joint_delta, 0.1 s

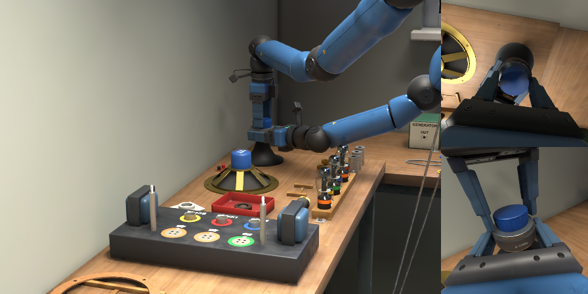R joints -37 26 44 -111 -36 -62, 683 88 88, 99 7 -8, 7 -100 0, 78. L joints -12 48 50 0 -98 -141, 680 87 125, 0 0 -100, 46 -89 0, 63. Torso joints 736. Base. Camera -924 1567 643, 75 -61 -26, -64 -77 -2

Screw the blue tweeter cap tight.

R500499503506502494490 L500497505500498765500 B500500500
